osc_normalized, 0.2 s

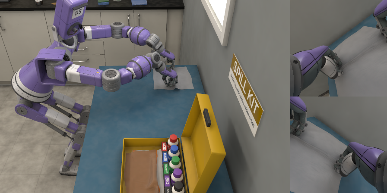R 721 -77 813, 1 1 -100, 100 -1 1, 0, tips 14 34 122, 22 41 122, 6 53 121, -10 40 62. L 727 105 815, 1 0 -100, -100 0 -1, 8, tips 15 -32 124, 24 -63 125, 6 -48 125, -10 -40 66. Base. Camera 561 -1487 1838, 1 78 -62, 100 -1 0

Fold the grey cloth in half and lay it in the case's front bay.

[0.001, 0.001, -0.004, 0.000, 0.000, 0.000, 1.00, -0.001, 0.020, -0.003, 0.000, 0.000, 0.000, 0.000, -0.017, 0.002, 0.000, 0.000, -0.008, 0.000, 0.000, 0.000, 0.000, 0.000, 0.000, 1.00, 0.009, -0.069, -0.031, -0.005, 0.033, -0.015, -0.001, 0.030, -0.021, 0.000, 0.000, -0.006, 0.000, 0.000, 0.000]
